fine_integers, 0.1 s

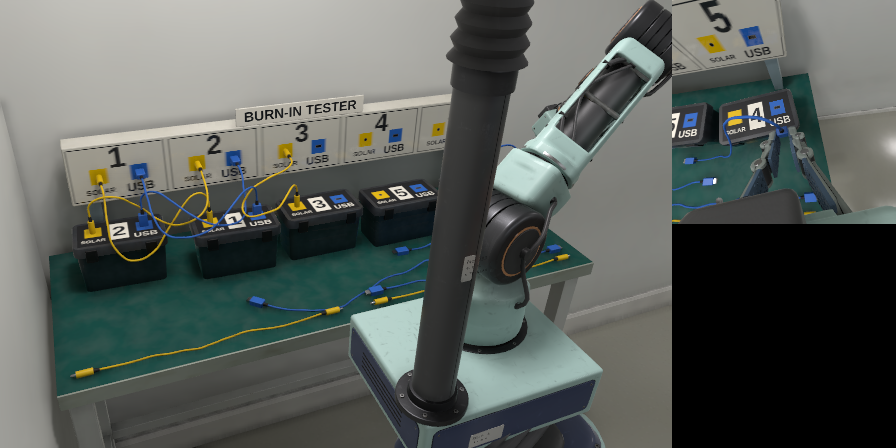R 508 -460 171, 53 5 -84, 13 -99 2, 17. Camera -530 473 795, 78 -35 -52, -39 -92 4
50762,-45969,17074,-29920,-2052,-8725,1668

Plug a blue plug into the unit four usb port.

55413,-44926,16074,-29747,-1770,-8877,0
